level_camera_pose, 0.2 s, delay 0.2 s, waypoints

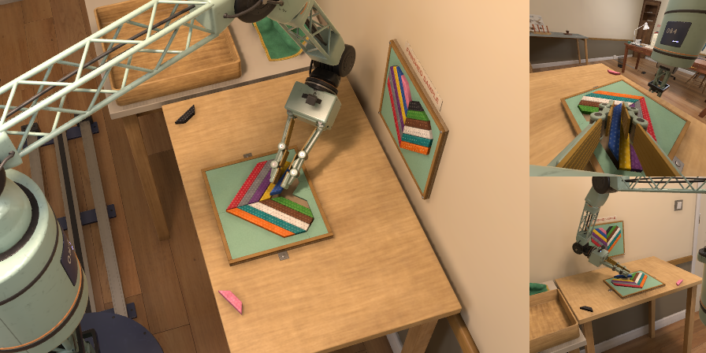R -2 1475 1036, -42 48 -77, -88 0 47, 19. Camera 2343, -3 82 58, 100 3 0
R499869509458548423412500547019

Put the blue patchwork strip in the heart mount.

R499872510458548423412500547000
